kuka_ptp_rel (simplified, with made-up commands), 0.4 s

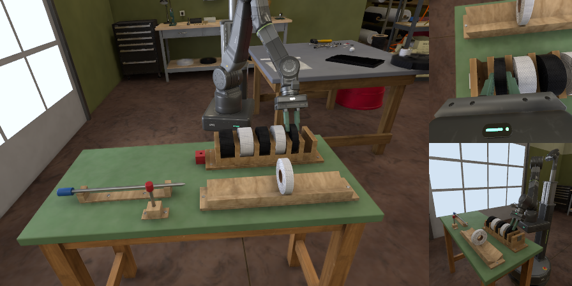R joints -50 30 109 -48 23 77, 466 312 121, 49 12 -87, 25 -97 0, 25. Torso joints 409. Base. Camera 1356 231 580, -83 -21 -51, -21 98 -5

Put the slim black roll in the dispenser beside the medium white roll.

PTP_REL {A1 0.19, A2 0.46, A3 0.23, A4 -1.17, A5 -0.44, A6 1.07}
GRIP(35.9)
